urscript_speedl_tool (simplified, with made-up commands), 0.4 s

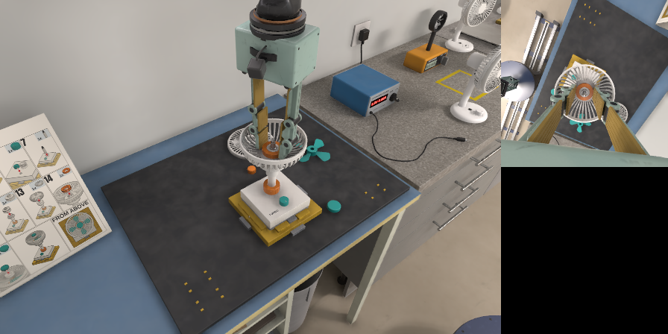R 39 474 571, 0 100 0, -81 0 59, 45. Camera 689, -1 69 72, 100 2 0

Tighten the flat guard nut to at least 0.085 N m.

speedl(in_tool([0.000, 0.000, 0.000, 0.00, 0.00, 1.53]), a=5)
rq_move(196)
